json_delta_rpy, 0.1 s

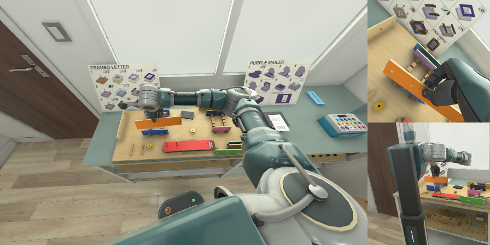R 521 7 942, -20 5 -98, 97 -10 -20, 0, tips 15 41 124, 20 55 126, 5 55 125, -12 53 121, -27 51 109. Base. Head -18 56. Camera 121 -25 1465, 53 -17 -83, -31 -95 0

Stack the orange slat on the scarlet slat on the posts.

{"arm": {"position": {"x": -9.0, "y": -9.5, "z": -0.5}, "rotation": {"roll": 1.5, "pitch": 5.5, "yaw": 0.1}}}
